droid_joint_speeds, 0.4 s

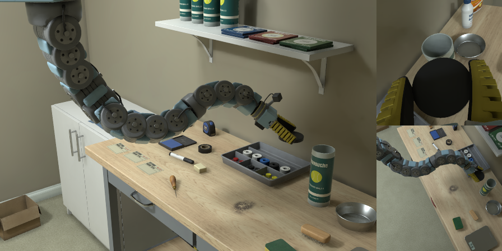R joints -42 10 19 22 2 -25 -142, 828 206 254, 82 -3 -58, -4 -100 0, 78. Torso joints 524. Base. Camera 698 -1344 887, -14 92 -36, 99 14 -1

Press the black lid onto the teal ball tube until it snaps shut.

[-0.03, 0.04, 0.01, -0.06, 0.01, 0.05, -0.06, 0.26, 0.000, 0.000, 0.000, 0.000]
